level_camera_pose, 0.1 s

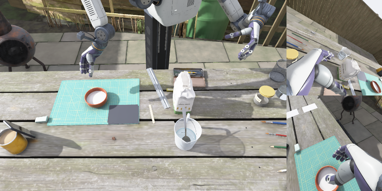R -298 682 701, -18 79 -59, -68 34 65, 58, tips 15 10 125, 21 82 125, 4 83 126, -12 84 121, -27 85 109. L 389 574 740, -89 40 -21, -28 -13 95, 96, tips 15 12 123, 21 -106 124, 4 -106 125, -13 -107 122, -28 -104 102. Camera 1577, -3 78 63, 100 3 0
R425670425482579441432534565058t500500500i500500500m500500500r500500500l500500500 L597644435411540479472487595096t500500500i500500500m500500500r500500500l500500500

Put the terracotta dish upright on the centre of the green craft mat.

R426670426483579441432534565058l500501500
